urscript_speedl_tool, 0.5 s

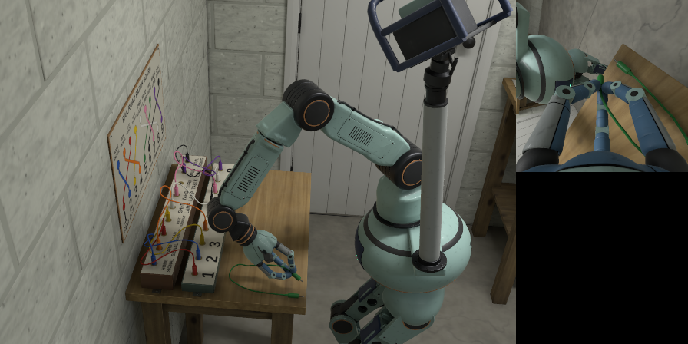R 100 1177 1221, 70 71 -6, -71 71 7, 3, tips 0 -11 147, 5 5 146, -8 6 147. Base. Camera 1239, 1 57 82, 100 -2 0

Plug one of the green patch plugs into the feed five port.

speedl(in_tool([-0.062, -0.067, -0.110, -0.14, 0.06, -0.36]), a=5)
rq_move(255)
set_thumb([0.000, 0.007, -0.003])
set_index([0.002, -0.010, -0.003])
set_middle([0.008, -0.008, -0.003])
set_base([0.000, 0.000, 0.000])
